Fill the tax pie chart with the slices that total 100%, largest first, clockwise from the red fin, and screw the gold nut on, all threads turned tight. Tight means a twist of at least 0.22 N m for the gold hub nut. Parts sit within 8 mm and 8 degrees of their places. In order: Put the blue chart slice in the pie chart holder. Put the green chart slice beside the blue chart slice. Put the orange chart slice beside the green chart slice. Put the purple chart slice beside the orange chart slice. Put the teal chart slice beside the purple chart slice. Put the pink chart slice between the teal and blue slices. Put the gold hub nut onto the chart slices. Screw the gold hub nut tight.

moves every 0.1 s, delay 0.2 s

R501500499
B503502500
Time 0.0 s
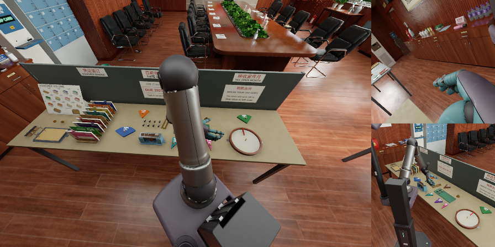C550 R539635356584538539543497410096t515488623i521606624m504606625r487607622l472604602e494541323 E462551

B511506500
B522512500
B534517500
B543522499
B551526499
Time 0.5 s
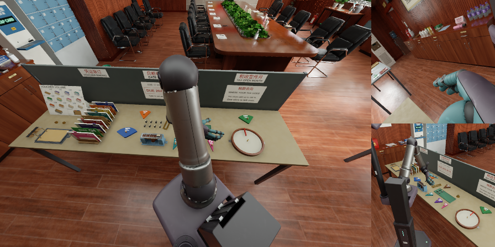C550 R539635356584538539543497410096t515488623i521606624m504606625r487607622l472604602e493541324 E462551

B555529500
B558531500
B558531500
B557530499
B552527499
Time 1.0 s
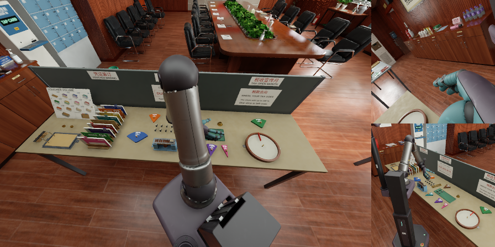C550 R539635356584538539543497410096t515488623i521606624m504606625r487607622l472604602e494541323 E462551

B546524499
B538520500
B528515500
B517509500
hold
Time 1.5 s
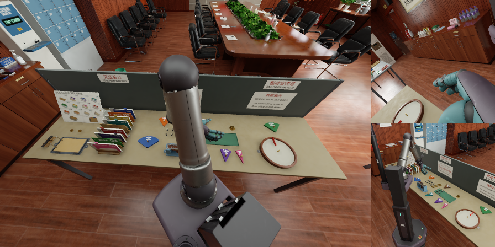C550 R540635356584538539543497410096t515488623i521606624m504606625r487607622l472604602e496541322 E462551

hold
hold
hold
hold
hold
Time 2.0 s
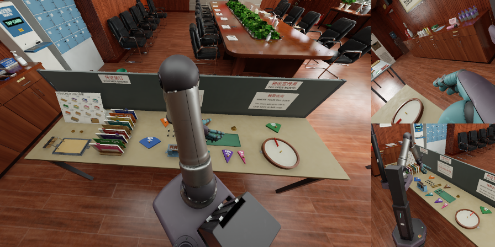C550 R539635356584538539543497410096t515488623i521606624m504606625r487607622l472604602e494541323 E462551

hold
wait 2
Rm500498500
Ri498500500m500481499r500489501l500498501
Ri496500500m500456485r500458494l502476507
Ri495500500m502445462r502437467l506446496
